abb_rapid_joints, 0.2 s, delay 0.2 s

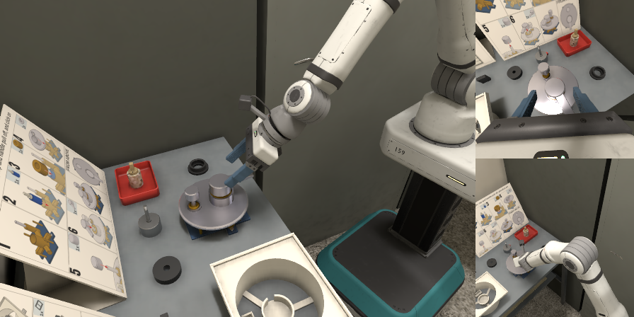R joints 10 29 113 88 -18 113, 654 -179 144, 52 -42 -74, -61 -79 1, 72. Torso joints 498. Base. Camera 975 290 633, -46 -63 -63, -80 60 -3
MoveAbsJ [10.3,29.1,113.0,88.4,-18.5,112.5], vmax, fine, tool0;
g_MoveTo 72.4;
Set_torso [498.3];
Set_base [0.0,0.0,0.0];

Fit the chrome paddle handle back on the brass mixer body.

MoveAbsJ [7.0,17.1,118.5,108.4,-21.6,94.0], vmax, fine, tool0;
Set_base [-0.1,0.0,0.0];
